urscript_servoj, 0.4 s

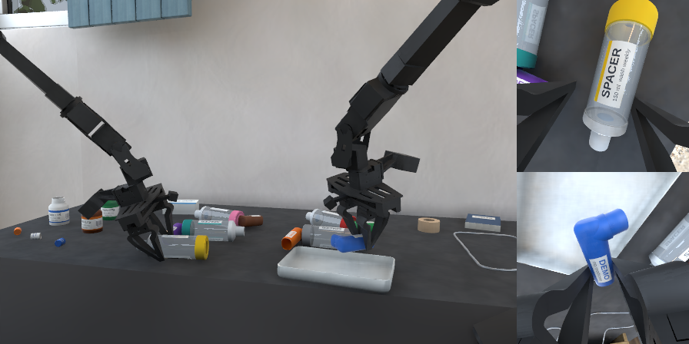R joints 43 11 119 -21 46 110, 362 -259 853, 25 -13 -96, 78 61 12, 21. L joints 52 22 112 -1 24 151, 342 111 819, 24 -29 -93, -97 -16 -19, 66. Camera -369 -242 1060, 97 23 -12, 23 -97 1
servoj([0.7544, 0.1960, 2.0770, -0.3685, 0.8074, 1.9231]) # right
rq_move(172) # right
servoj([0.9089, 0.3778, 1.9622, -0.0240, 0.4227, 2.6354]) # left
rq_move(1) # left

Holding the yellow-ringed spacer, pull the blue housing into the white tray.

servoj([0.7358, 0.2540, 2.1114, -0.3877, 0.7145, 1.9303]) # right
rq_move(211) # right
servoj([0.9118, 0.2936, 1.9733, -0.0081, 0.5217, 2.5955]) # left
rq_move(0) # left
